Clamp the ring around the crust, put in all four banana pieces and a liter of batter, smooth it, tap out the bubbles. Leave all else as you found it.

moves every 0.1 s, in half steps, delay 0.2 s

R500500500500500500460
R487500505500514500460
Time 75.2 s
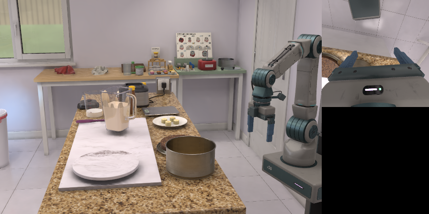C516 R597629592500600500539500408110e659547651

R468502513500538500460
R455502518500554500480
R451502518500556500500
R452502517500556500500
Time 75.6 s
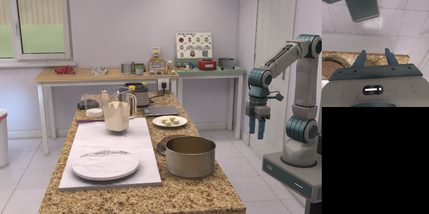C516 R592630594500600500517500401050e656548650

R453502519500558500500
R452502520500558500500
R452502520501556502500
R451502518501556502500
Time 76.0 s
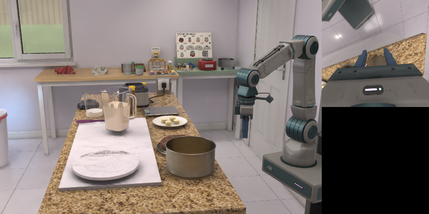C516 R581630598500600500474500403050e651548647

R452502517500556500500
R452502517500556500500
R452502520500556500500
R453502519501556502500
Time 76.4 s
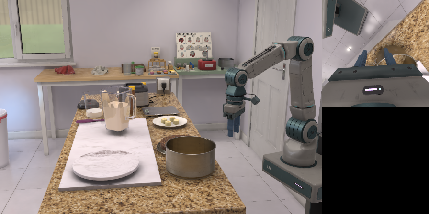C516 R571630602500600500436500423050e644549644

R453502519501556502500
R452502517500556500500
R451502518500556500500
R460510515501546502500
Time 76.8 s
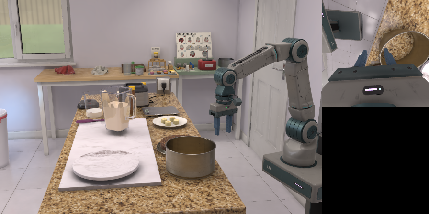C516 R560631606500600500410500456050e638551642

R474522512501530502500
R489522506500516500500
R496512502
hold
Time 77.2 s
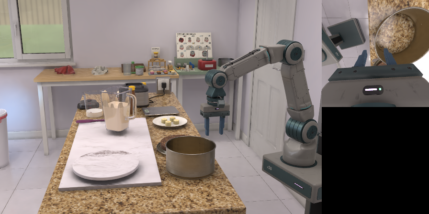C516 R554635608501600500402501480050e633553640

hold
R500500500
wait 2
R502536499498500501483
R505570497
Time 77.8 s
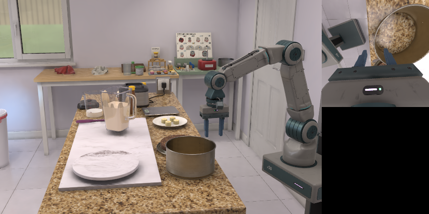C516 R554635608500600500402500480050e633553640

R504576498
R502562499
R502556499
R500552500
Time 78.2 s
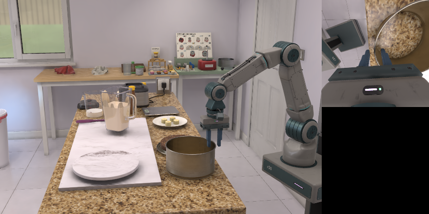C516 R555651608500600500402500480033e629554638

R500534500
hold
hold
R501498502500500500467
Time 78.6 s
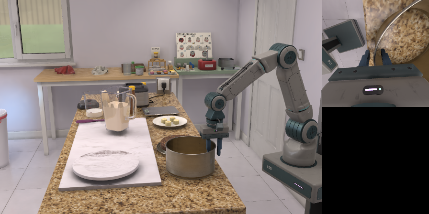C516 R555657608500600500402500480033e626556636

hold
R500500500
hold
R500500500
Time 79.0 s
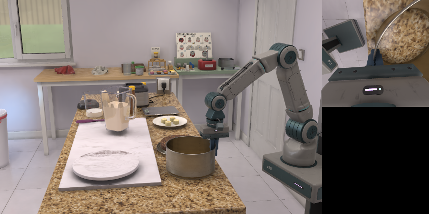C516 R555656608500600500402500480002e627556636

hold
hold
R500470500
R500438500
R498422501501500502500
